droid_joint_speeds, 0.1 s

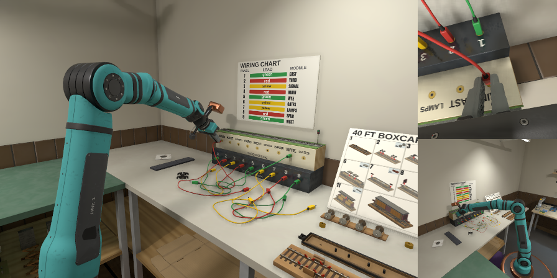R joints 10 11 96 -29 34 41, 879 -210 143, 59 -38 -71, 54 84 0, 11. Camera -335 -447 417, 95 22 -21, 22 -97 0

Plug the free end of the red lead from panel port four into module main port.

[0.01, 0.02, -0.02, 0.01, -0.01, -0.02, 1.00]
